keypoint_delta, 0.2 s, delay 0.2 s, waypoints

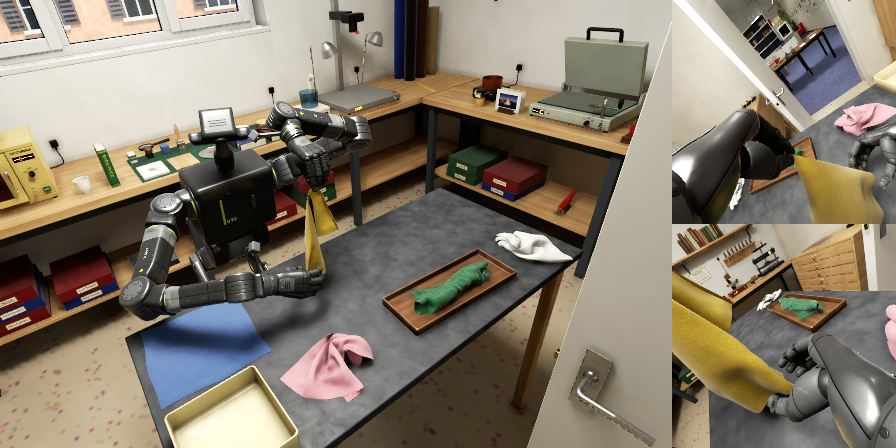R -133 725 890, 28 44 86, 95 1 -31, 41, tips 15 19 124, 21 75 126, 4 75 126, -13 76 122, -27 77 109. L -98 496 967, 20 94 -27, -56 34 76, 0, tips 15 -43 124, 21 -54 127, 5 -42 123, -13 -47 122, -28 -48 109. Base. Camera 823, -4 54 84, 100 8 0

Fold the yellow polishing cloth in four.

R501501502495500502504500499t500500500i500500500m500500500r500500500l500500500 L500500500497501503502498496t505465480i498523490m500506497r500501500l500500500 B500500500
